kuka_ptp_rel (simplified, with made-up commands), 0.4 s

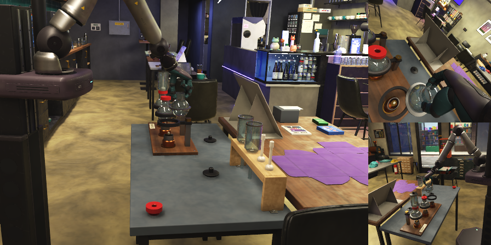R joints -24 37 9 111 15 -5 -22, 481 291 259, 0 0 -100, 80 60 0, 37, tips 15 21 125, 23 73 125, 6 74 125, -10 43 57, -22 41 52. Torso joints 825. Base. Camera 597 -1229 544, -6 96 -26, 100 7 3

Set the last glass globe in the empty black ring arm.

PTP_REL {A1 -2.87, A2 1.36, A3 1.30, A4 2.91, A5 5.13, A6 -5.05, A7 -3.99}
GRIP(21.2)
SET_thumb({thumb_x 0.9, thumb_y 8.3, thumb_z -1.8})
SET_index({index_x 0.1, index_y -2.8, index_z 0.1})
SET_middle({middle_x 0.0, middle_y -3.8, middle_z -0.8})
SET_ring({ring_x 0.1, ring_y 0.0, ring_z 0.1})
